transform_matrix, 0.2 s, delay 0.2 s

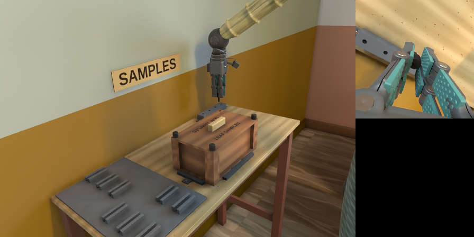R 805 -414 116, 1 0 -100, -29 96 0, 14. Camera 125 539 507, 65 -65 -40, -73 -68 -6
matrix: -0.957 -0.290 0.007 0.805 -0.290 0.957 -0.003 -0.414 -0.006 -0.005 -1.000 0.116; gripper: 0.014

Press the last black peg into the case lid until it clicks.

matrix: -0.957 -0.290 0.000 0.757 -0.290 0.957 0.002 -0.331 0.000 0.002 -1.000 0.142; gripper: 0.008
